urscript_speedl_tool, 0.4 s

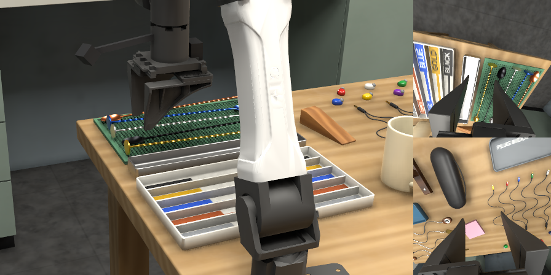R 571 382 1150, 3 100 1, -94 4 -34, 75. L -85 418 971, 0 100 1, -41 -1 91, 52. Camera 500, 1 42 91, 100 -3 0

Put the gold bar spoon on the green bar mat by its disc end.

speedl(in_tool([0.000, 0.000, 0.000, 0.00, 0.00, 0.00]), a=5) # right
rq_move(0) # right
speedl(in_tool([-0.009, -0.080, -0.053, 0.01, -0.01, 0.01]), a=5) # left
rq_move(2) # left
